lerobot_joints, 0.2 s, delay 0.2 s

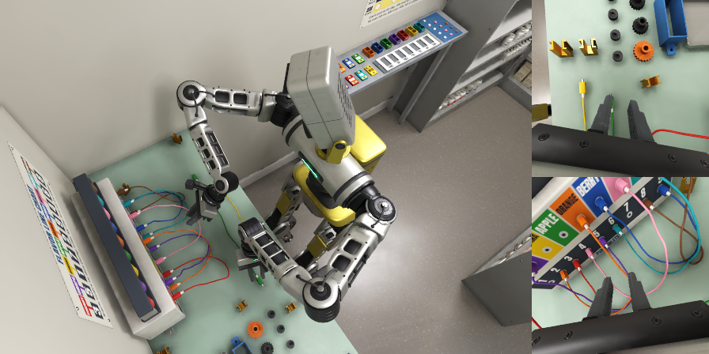R joints 104 36 -119 125 -134 77 -52, 468 -146 142, 65 -12 -75, -40 -89 -20, 25. L joints 99 22 -113 113 -98 93 -18, 382 134 109, 13 41 -90, 95 -32 0, 25. Torso joints 459. Base. Camera 561 346 1277, -31 -37 -88, -83 56 5
{"right_j1.pos": 103.7, "right_j2.pos": 36.1, "right_j3.pos": -118.5, "right_j4.pos": 124.5, "right_j5.pos": -134.3, "right_j6.pos": 77.1, "right_j7.pos": -52.0, "right_grip.pos": 23, "left_j1.pos": 99.1, "left_j2.pos": 22.2, "left_j3.pos": -112.7, "left_j4.pos": 113.1, "left_j5.pos": -97.6, "left_j6.pos": 93.4, "left_j7.pos": -18.2, "left_grip.pos": 23, "t1.pos": 458.6, "forward.pos": 0.0, "left.pos": 0.0, "turn_left.pos": 0.0}

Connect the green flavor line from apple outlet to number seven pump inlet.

{"right_j1.pos": 101.9, "right_j2.pos": 36.3, "right_j3.pos": -118.7, "right_j4.pos": 125.9, "right_j5.pos": -129.3, "right_j6.pos": 90.2, "right_j7.pos": -39.9, "right_grip.pos": 23, "left_j1.pos": 93.4, "left_j2.pos": 18.1, "left_j3.pos": -112.3, "left_j4.pos": 106.0, "left_j5.pos": -94.6, "left_j6.pos": 93.5, "left_j7.pos": -3.4, "left_grip.pos": 23, "t1.pos": 458.8, "forward.pos": 0.0, "left.pos": -0.1, "turn_left.pos": 0.0}
